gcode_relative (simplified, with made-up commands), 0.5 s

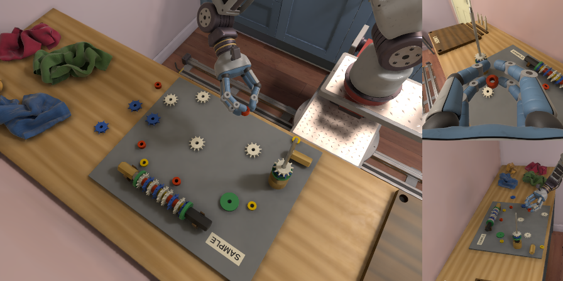R 671 -252 213, 53 73 -42, 81 -59 1, 5, tips 18 -11 146, 18 10 145, -18 17 147, -18 -19 148. Base. Camera 1074 -55 853, -37 -30 -88, -57 82 -4

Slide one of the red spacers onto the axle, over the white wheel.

G91 G1 X29.8 Y91.4 Z76.7 A0.0 B0.0 C0.0 S5.6
